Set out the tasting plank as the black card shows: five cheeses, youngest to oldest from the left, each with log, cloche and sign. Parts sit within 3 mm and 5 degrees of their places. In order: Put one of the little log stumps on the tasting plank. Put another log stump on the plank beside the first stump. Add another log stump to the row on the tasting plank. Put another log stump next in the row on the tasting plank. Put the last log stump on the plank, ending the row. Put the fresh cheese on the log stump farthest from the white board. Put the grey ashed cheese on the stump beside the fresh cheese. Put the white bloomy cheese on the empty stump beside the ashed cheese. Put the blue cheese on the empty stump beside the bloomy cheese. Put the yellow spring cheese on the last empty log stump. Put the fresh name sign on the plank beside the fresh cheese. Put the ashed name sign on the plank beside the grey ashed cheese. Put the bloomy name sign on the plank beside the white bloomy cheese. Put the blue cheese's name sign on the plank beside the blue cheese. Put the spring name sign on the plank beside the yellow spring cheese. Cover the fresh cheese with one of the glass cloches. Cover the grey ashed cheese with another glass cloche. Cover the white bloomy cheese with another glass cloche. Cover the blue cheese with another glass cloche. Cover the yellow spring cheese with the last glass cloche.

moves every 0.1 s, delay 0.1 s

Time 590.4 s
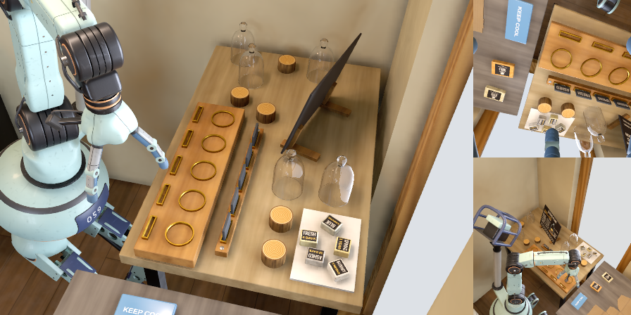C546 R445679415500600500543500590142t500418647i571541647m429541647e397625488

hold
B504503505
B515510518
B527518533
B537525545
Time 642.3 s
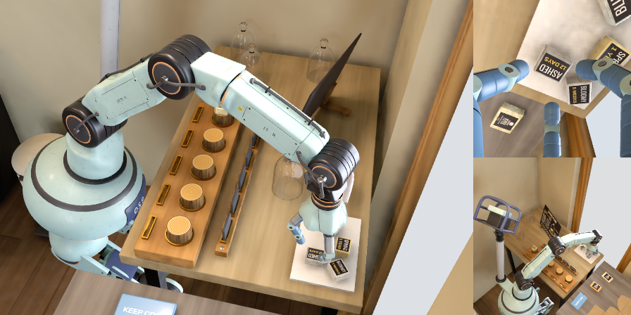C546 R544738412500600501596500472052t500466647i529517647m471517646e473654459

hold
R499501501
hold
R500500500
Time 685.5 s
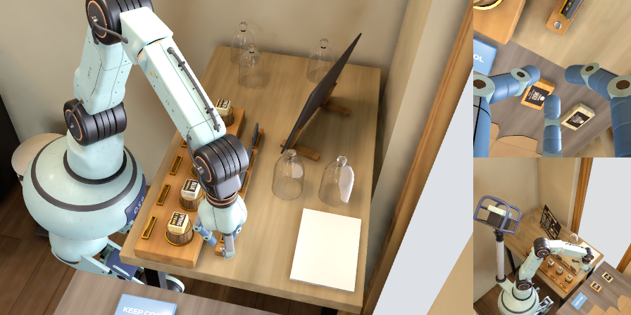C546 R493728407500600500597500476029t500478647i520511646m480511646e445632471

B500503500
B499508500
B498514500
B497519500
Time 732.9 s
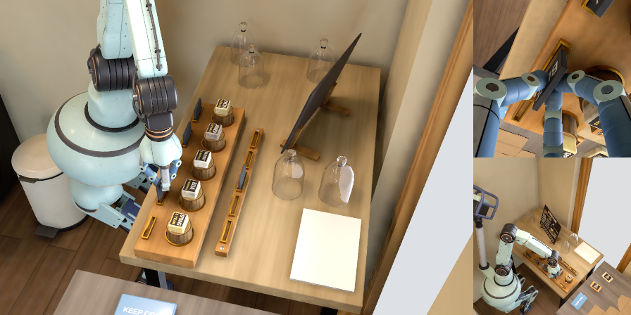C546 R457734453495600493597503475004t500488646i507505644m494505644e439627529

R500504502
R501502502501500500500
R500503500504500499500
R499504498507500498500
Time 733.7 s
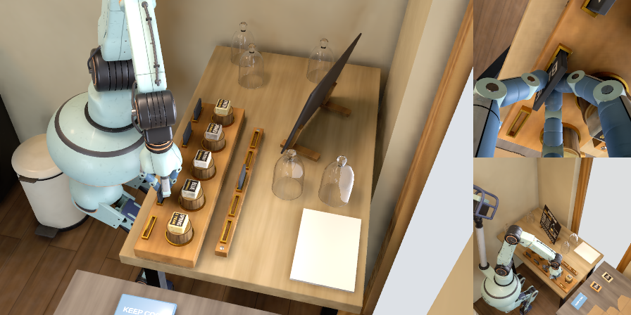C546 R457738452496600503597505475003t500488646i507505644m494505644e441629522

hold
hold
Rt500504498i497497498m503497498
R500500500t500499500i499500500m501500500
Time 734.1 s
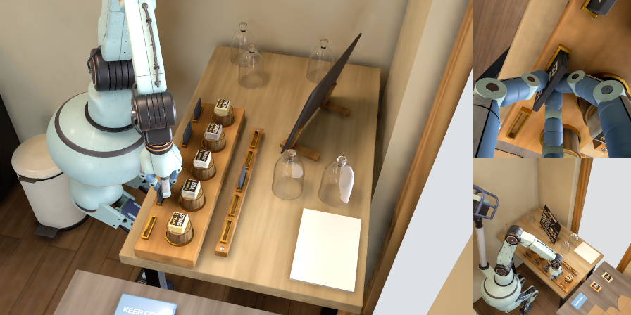C546 R457738452496600503597505475004t500488646i507505644m494505644e441629522

R500499500t500498500i502501500m498501500
R500498499t500496500i504502500m496502500
R500491500t500492500i509504501m491504501
R502482501t500492500i509504502m490504502
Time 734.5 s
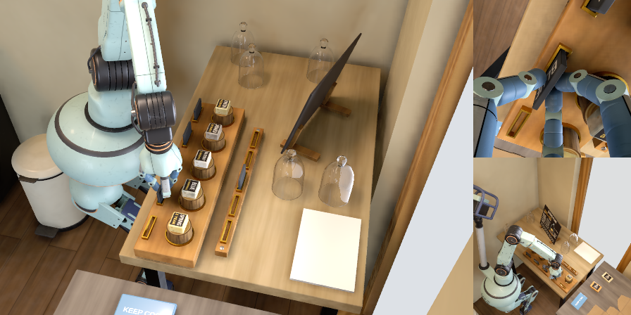C546 R457736452496600503597504475013t500483646i510507644m490507644e441629523

R507476502t500495500i508504502
R514474504i505502501m495502501
R523479507
R531487509500500499500
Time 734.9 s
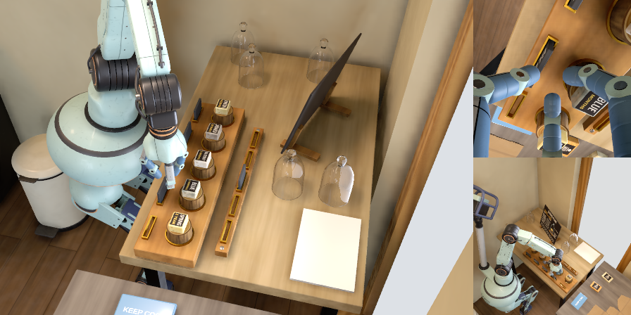C546 R461727453496600503597505475027t500478646i518511646m482510646e440628527

R539494511m499501500
R545500513499499498500
R551505514
R554508515499500498500
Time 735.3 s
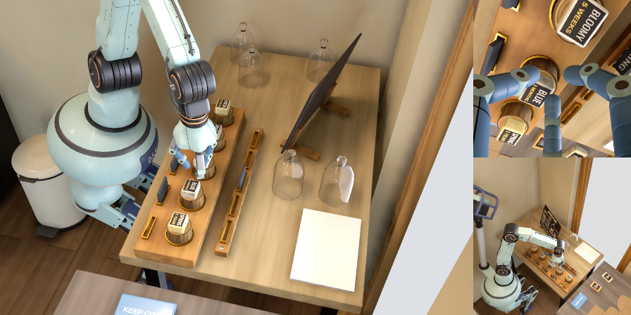C546 R480725458497600502597503476028t500478646i519511646m481511646e442628528

R552511515499500498500
R545511513499500498500
R534513509
R522513506
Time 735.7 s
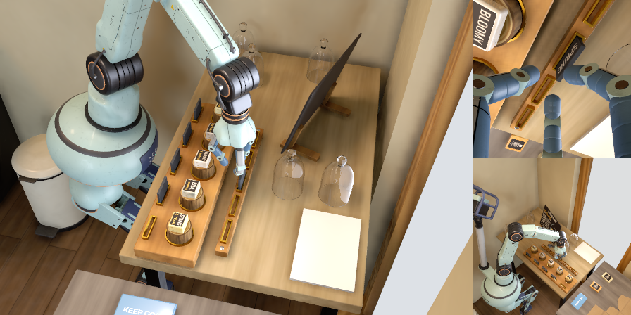C546 R502730465499600500597501476028t500478646i519511646m481512646e450632524

R511509503i501500500
hold
R499500500500500499500
hold
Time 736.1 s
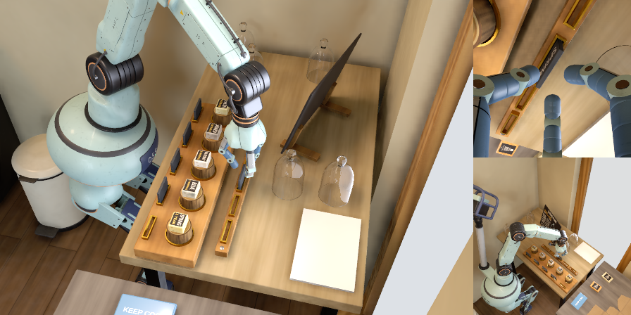C546 R505732465500600500597500476029t500478646i520511646m481512646e451632523

R500501500
R500507500
R500513500
R500516500
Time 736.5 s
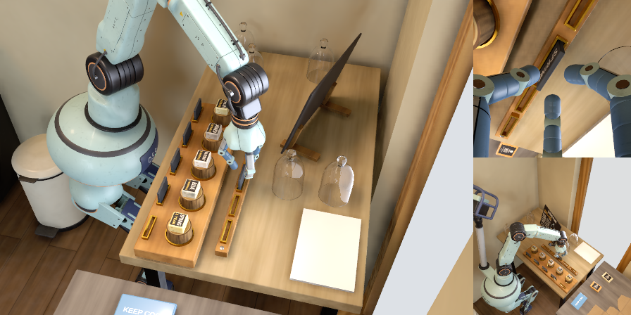C546 R505735465500600500597500476029t500478646i520511646m481512646e452633522

R500516500
R500513500
R500509500
hold
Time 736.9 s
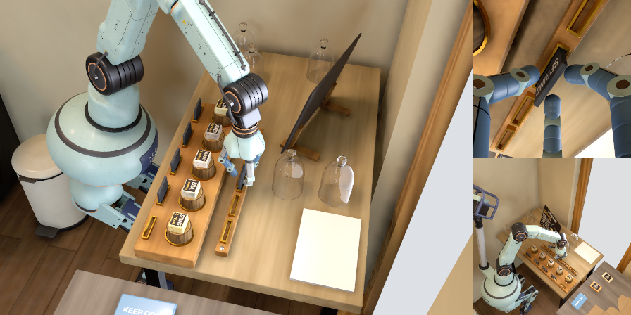C546 R505741465500600500597500476029t500478646i520511646m481512646e454634520

R500501500
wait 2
Rt500511500i490495500m509494500
Rt500503499i496498499m503498499
Rt500503500i497499500m503498500
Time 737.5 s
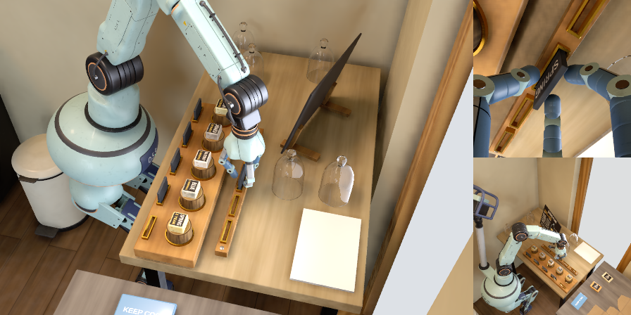C546 R505741465500600500597500476025t500480647i518510647m482511646e454634520

Rt500505500i496498500m504498500
Rt500504501i497498501m503498501
Rt500505500i496498500m504498500
Rt500502499i497498499m503498499
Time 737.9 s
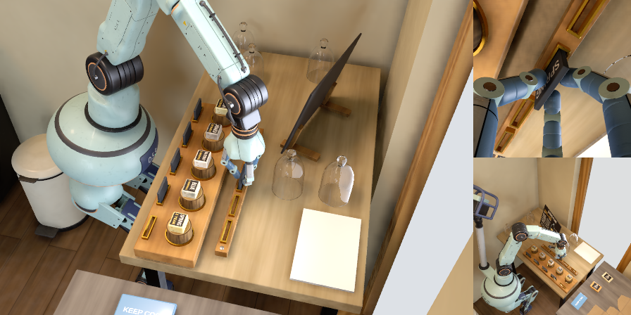C546 R505741465500600500597500476012t500486647i512507647m488507647e454634520

Rt500505497i493496496m506496496
Rt500508496i490494494m510494494
Rt500508496m508494495
R500496500t500509496i495495497
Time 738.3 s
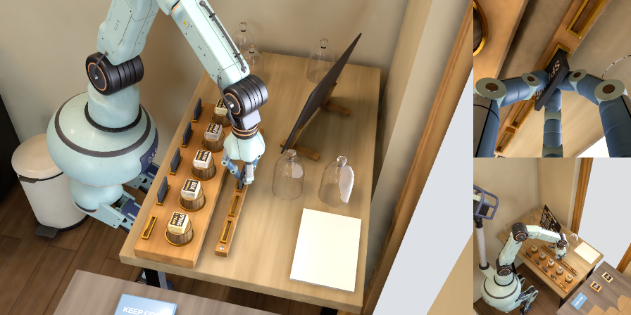C546 R505741465500600500597500476005t500488646i507506644m493506644e454634520

R500488500m504495498
R499478499i497495498
R496470497i497494497m503494497
R491468494
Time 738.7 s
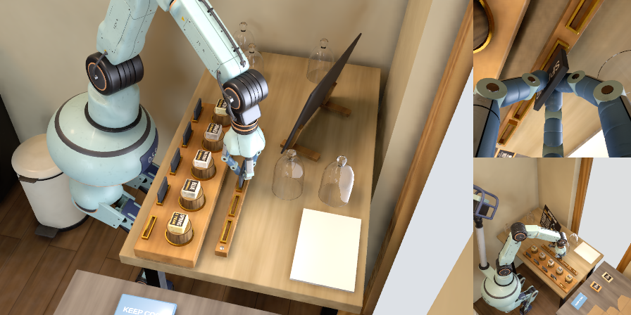C546 R505736465500600500597500476004t500488646i507506645m493506645e452633522

R486470491499499500500
R480475487
R474479482499500500500
R469485478498501500500i498494498m502494498
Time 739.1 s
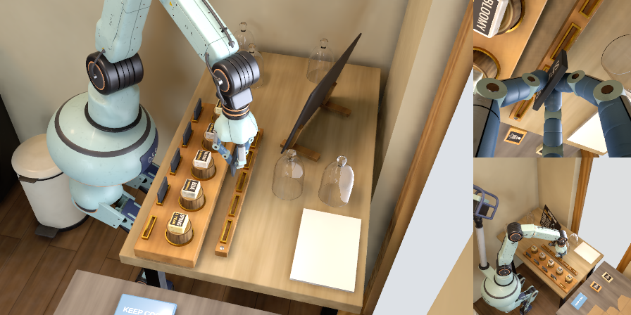C546 R497722460501600499597499477004t500488646i507505644m493505644e445630526

R464490474498500501500
R458494471498500501500
R454498468497500501500
R453501467496500502500
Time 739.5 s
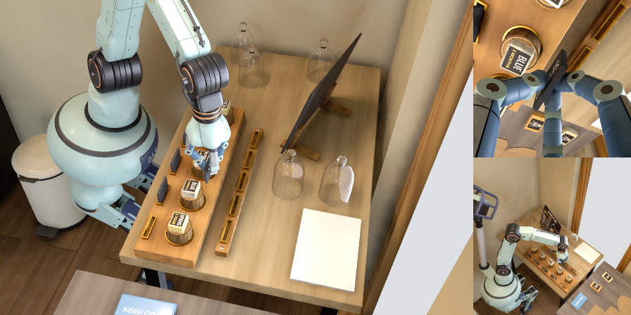C546 R480718448501600496597499476004t500488646i507505645m493505644e442629525

R454504468497500502500t500509495i499494498m501494498
R459507471497500501500
R465511475497500501500
R471516480
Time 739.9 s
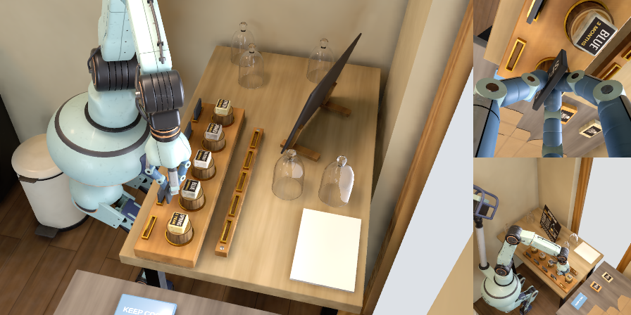C546 R462719436500600493597499476004t500487646i507505645m493505644e441630521

R478522484498501501500
R485524489t500510495i500493499
R491524494499500501500
R497518498499500501500
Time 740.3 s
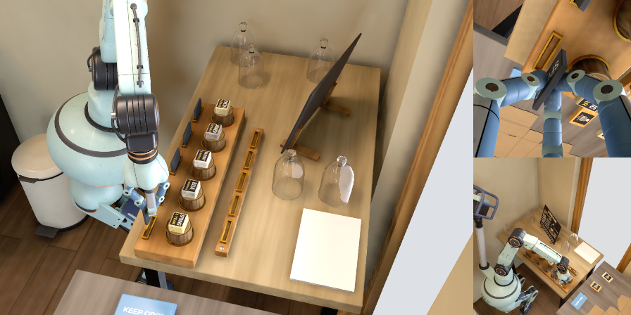C546 R452729429499600490597499476004t500487646i507504645m493505644e441632513

Rm500494499
R500501500
hold
hold
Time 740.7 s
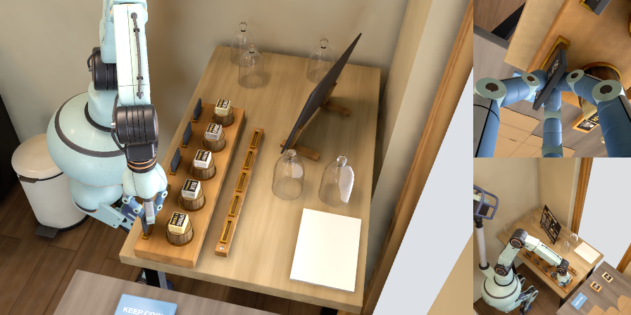C546 R451733428498599490597499476004t500487646i507504645m493505645e441632512

R500503500
R500505500501500501500i500495498m500495499
R500507499
R500507500t500509495m499495499
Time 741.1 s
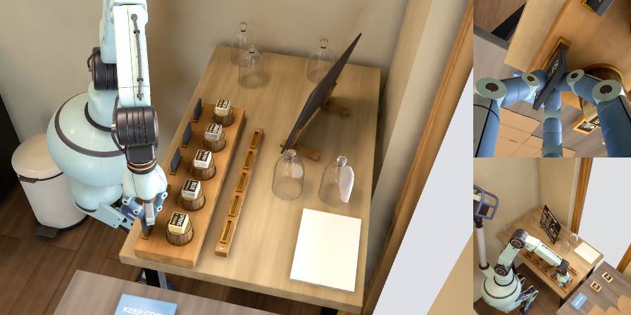C546 R451734428497599490597500476004t500487646i507504645m493505645e441633511

R501504502t500510495m500495499
R501502502i500494498m500494498
R500502500503500499500t500511494
R499504498507500498500
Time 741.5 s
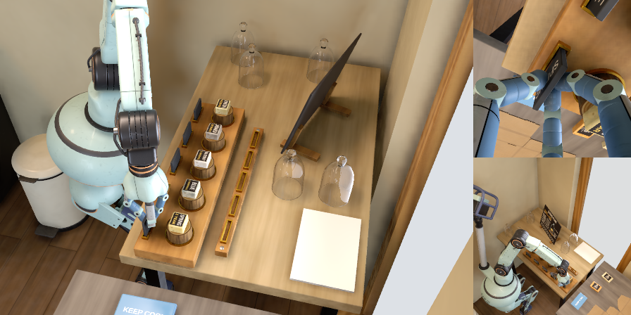C546 R451736429497600491597501476004t500487646i507504644m493505645e441633510

R499505496507500498500
R500505496505500499500
R500502498503500499500
hold
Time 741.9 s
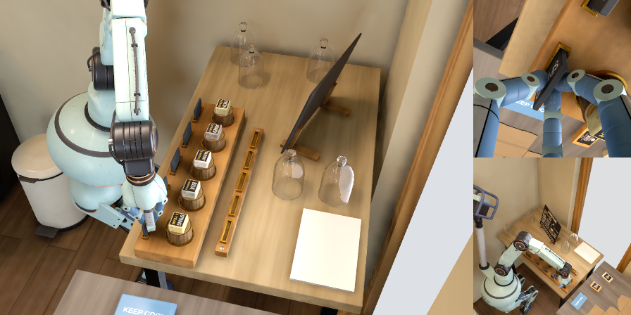C546 R451738428499600500597501476004t500488646i507504644m493505644e441636504

hold
R500501500
Rt500508496i500496499m500496499
R500500500t500503499i500498500m500498500
Rt500499500i501501500m499501500
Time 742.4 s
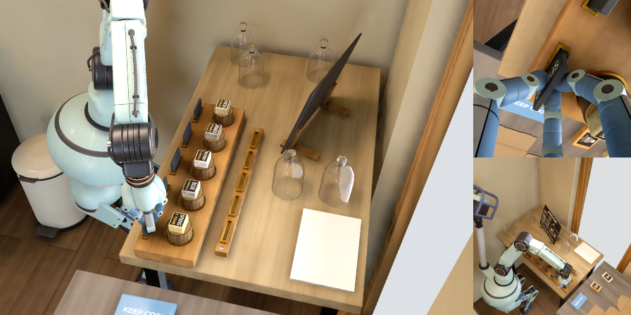C546 R451738428500600500597500476004t500487646i507505644m493505644e441636504

R500499500t500497500i503501500m497501500
R500498500t500495500i505502500m495502500
R500491501t500486499i515508501m485508501
R501484505t500488500i513507502m486507502
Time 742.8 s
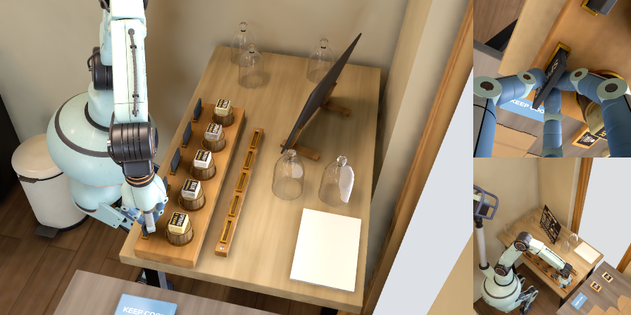C546 R451736428500600501597500476018t500480646i513508645m487508645e441635505

R505481516t500492500i510506502
R510481529i505503501
R514482541m498501501
R516484550500499501500
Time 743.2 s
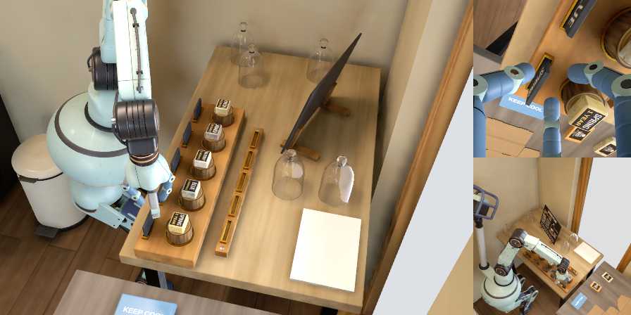C546 R454729437500600500597500476038t500472646i523513646m477513646e441632513

R518487555501497501500
R519488558502495500500
R518489557502494500500
R518489557502493500500
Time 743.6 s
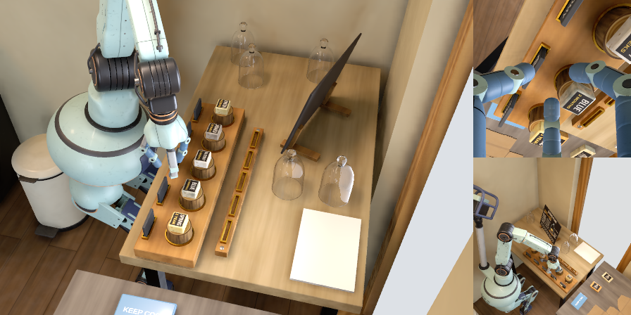C546 R462723461499600500598501481039t500472646i524514646m476513647e437626534

R519489559502492500500
R519490559502491500500
R518492558502491500500
R518493557502491500500
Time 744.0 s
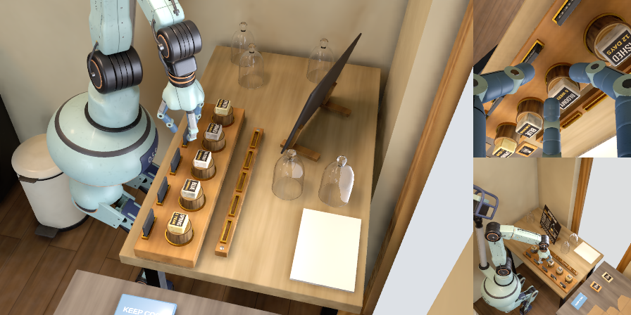C546 R471718490498600501600502495039t500472646i524514646m476513647e423625554

R519493559502490500500
R518494559503490500500
R518496559503490499500
R518498558503490499500
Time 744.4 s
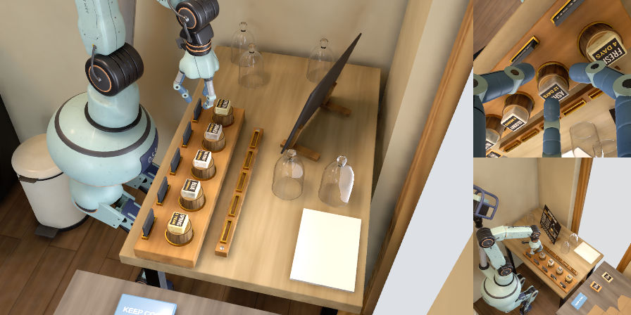C546 R479715512498600502600502508039t500472646i524514646m476513647e411625555

R518498558503490500500
R518499559502490500500
R518499560503490500500
R518499559503490500500
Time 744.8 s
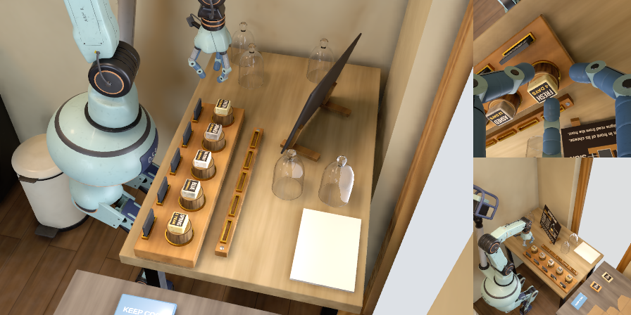C546 R487715541497600503597502524039t500472646i524514646m476513647e406625539

R519500559503491499500
R518500559503492499500
R518499559502492500500
R519499560502493500500
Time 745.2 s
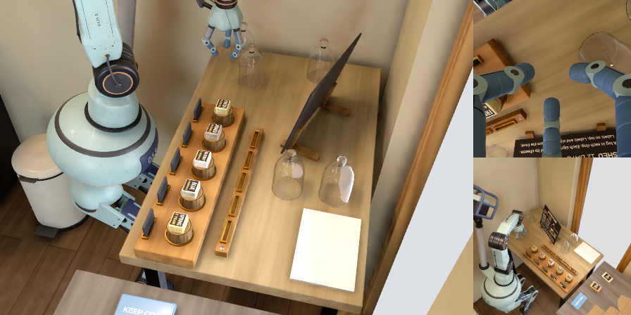C546 R495714567497600504593501537039t500472646i524514646m476513647e421624533

R518500559502494500500
R518500559502495500500
R517499555502497500500
R514500548
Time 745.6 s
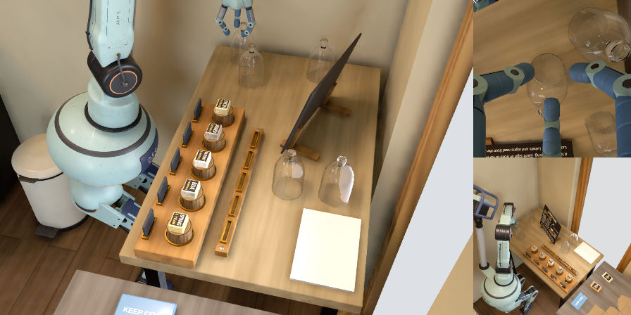C546 R503714592497600505590501543039t500472646i524514646m476513647e437626540

R511500538
R509500528
R505500515
hold
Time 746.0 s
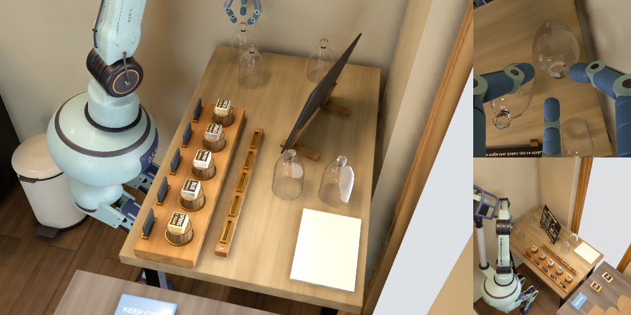C546 R507714604497600505590501543039t500472646i524514646m476513647e445628546

hold
hold
R502507501
R503513502
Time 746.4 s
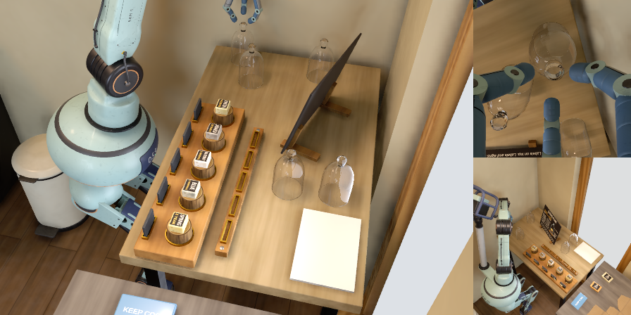C546 R507715605497600506590500543039t500472646i524514646m476513647e445628546

R502516502
R500516501
R500513500500499499500
R500509500
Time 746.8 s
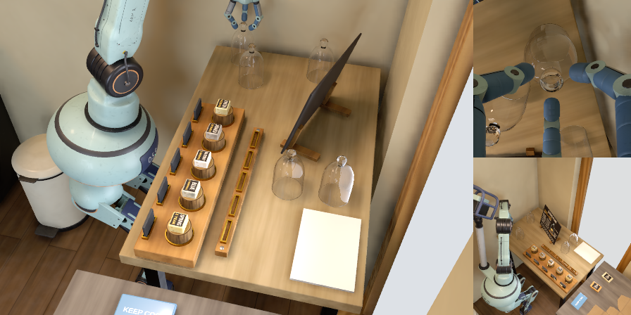C546 R507721605497600506590500544039t500472646i524514646m476513647e447629548

R500504500
hold
hold
R500500500t500511500i490494500m511494500
hold
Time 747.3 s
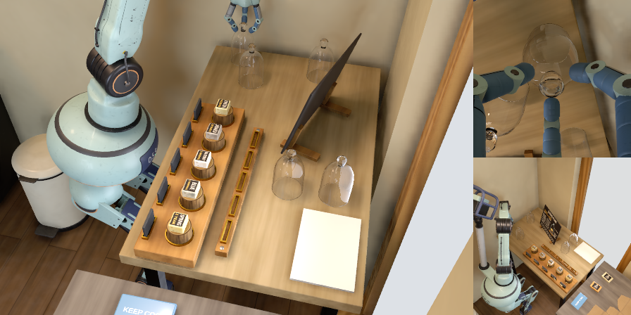C546 R507722605498600506590500544039t500472646i524514646m476513647e447629548

Rt500512500i490494500m512494499
Rt500502500i496497500m506497499
Rt500503498i495497497m505497497
Rt500510494i487492492m513492492
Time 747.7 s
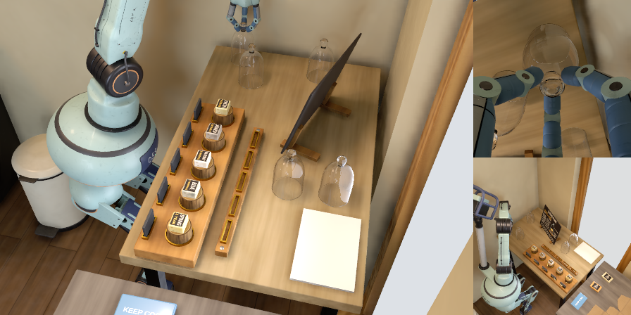C546 R507722605498600506590499544021t500481647i516509648m485509648e447629548

Rt500517491i480489487m520488487
Rt500518491i479488486m521488486
Ri480488487
R500499500
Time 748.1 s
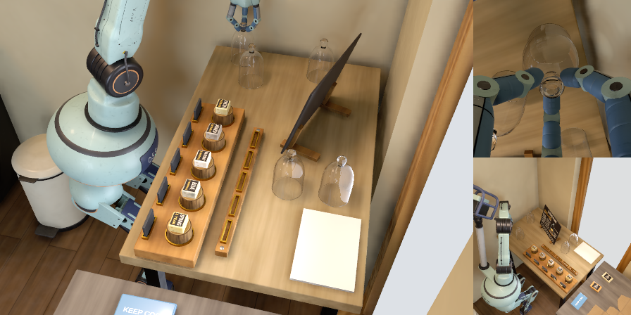C546 R507723605498600506590500544018t500482646i514509646m486507646e447629548

R500493500
R500484500
R500473500
R500461500
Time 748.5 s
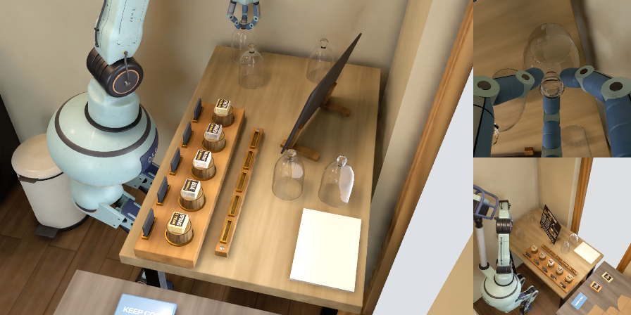C546 R507719605498600506590499544018t500482646i514509646m486507646e446628547

R499456498
R499456496
R499459492500503501500
R498464488500506501500
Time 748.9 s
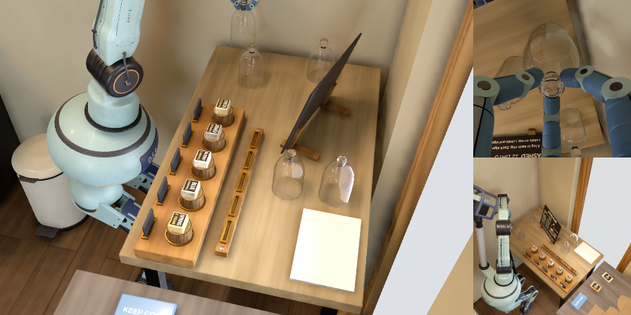C546 R507701604498600506590499544018t500482646i514509646m486507646e442627545

R496469482500509500500i481487488
R495474476499512500500
R495480470499514500500
R494487466499516500500
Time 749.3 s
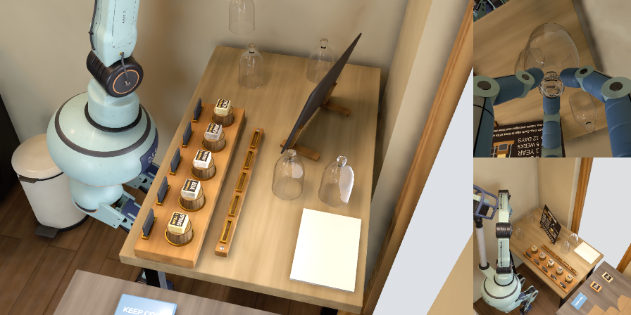C546 R505686595499600506596499529018t500482646i515509646m486507646e435626538

R492493461499518501500
R491498456499521501500
R491503451499525500500
R490506445499530500500
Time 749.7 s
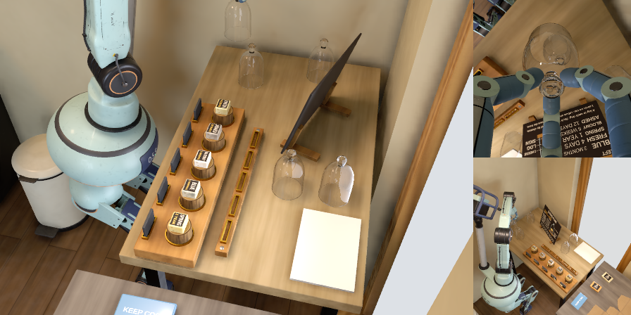C546 R502684577500600506600500499018t500482646i515509646m486507646e422625532

R489506440499532500500
R489506440499533500500
R489508439499532500500
R489508439499530500500
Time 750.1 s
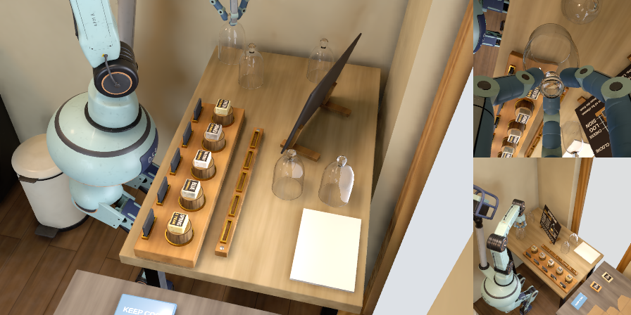C546 R498687554502600506591500458018t500482646i515509646m486507646e410624534

R489510442499527500500
R491512448499522500500i481486488m521489487
R493515459499516500500
R496518473499510500500
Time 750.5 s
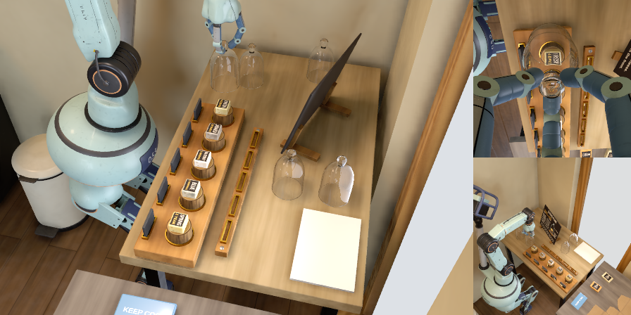C546 R493691528505600506566501425018t500482646i515509646m486507646e405625547

R498515486499505500500
R499507495499502500500
hold
hold
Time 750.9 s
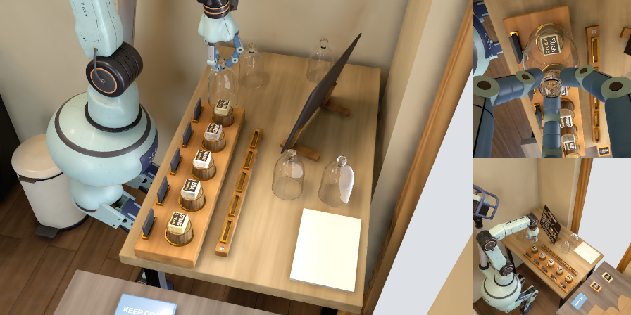C546 R491697521506600505558501419018t500482646i515508646m486508646e407625550

hold
R500503499
R500509499499500500500
R500515499
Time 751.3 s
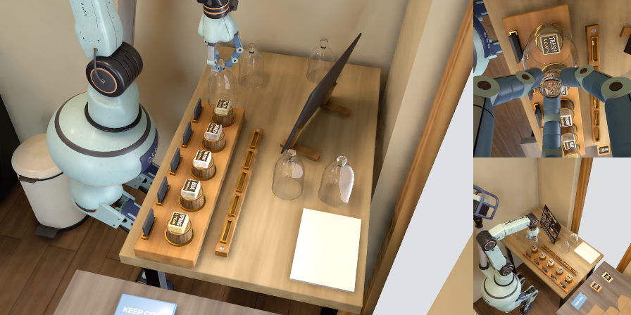C546 R491698521506600505558500419018t500482646i515508646m486508646e407625550

R500520500
R500522500
R500521500
R500518500
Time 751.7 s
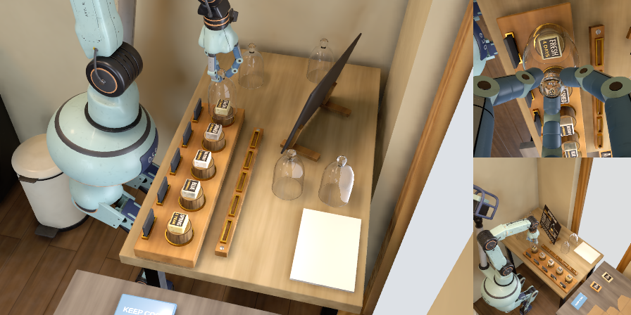C546 R491706520505600504558500419018t500482646i515508646m486508646e409624549

R500514500
R500511500
R500507500
R500504500
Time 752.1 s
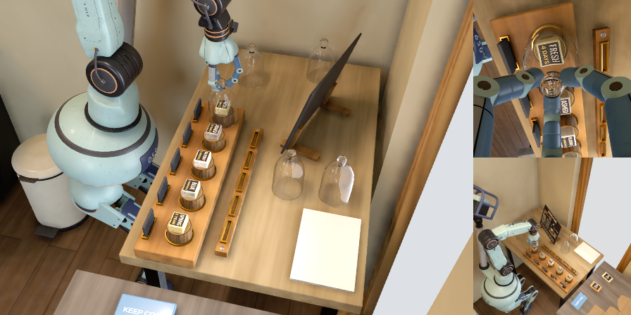C546 R491713520505600504558500419018t500482646i515508646m486508646e411624548

R500502500
R500501500
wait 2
R500499500
R500497501
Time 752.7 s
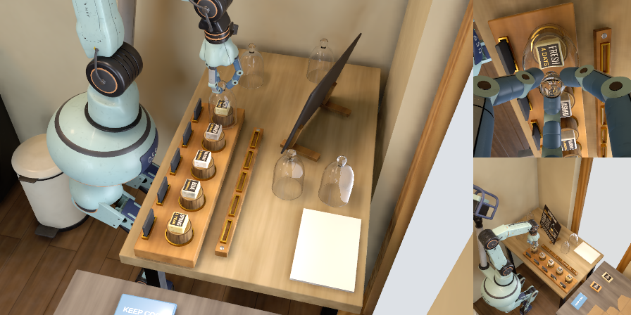C546 R491714520506600504558500419018t500482646i515508646m487508646e411624548

R500498501
R500500501
R500502500m520488487
R500502500
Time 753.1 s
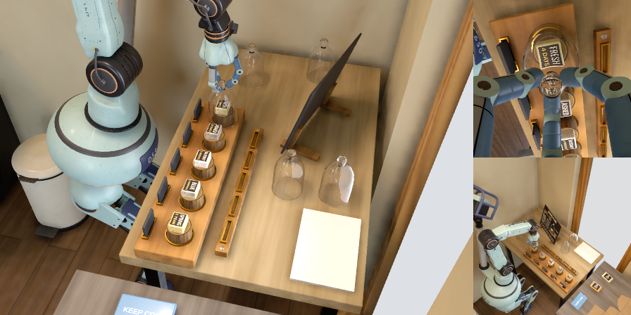C546 R491714521506600504558500419018t500482646i515508646m486508646e411624548

hold
hold
R500500500
hold
R500500500
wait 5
Rt500516492i482486488m518489489
Rt500508496i491493495m509494495
Rt500499500i500501500m500500501
Rt500498500i502501500m498501500
